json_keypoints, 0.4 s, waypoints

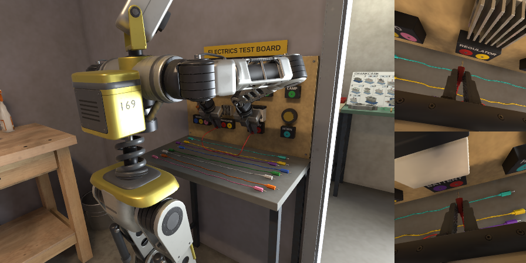R 567 -111 123, 57 0 -82, 0 -100 -1, 12. L 563 85 121, 57 3 -82, 5 -100 0, 12. Base. Camera -416 -600 461, 73 62 -29, 63 -77 -5
{"right": {"points": [497.8, -111.0, 220.9, 566.7, -94.4, 122.7, 566.6, -126.9, 122.5]}, "left": {"points": [494.0, 81.8, 219.5, 563.6, 68.9, 121.3, 561.9, 101.4, 121.3]}, "base": [0.0, 0.0, 0.000]}

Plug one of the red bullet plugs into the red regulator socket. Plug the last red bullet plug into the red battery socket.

{"right": {"points": [501.4, -111.2, 220.3, 571.0, -100.1, 122.6, 571.1, -120.6, 122.5]}, "left": {"points": [498.3, 82.6, 219.8, 567.7, 74.7, 121.7, 567.0, 94.7, 121.7]}}
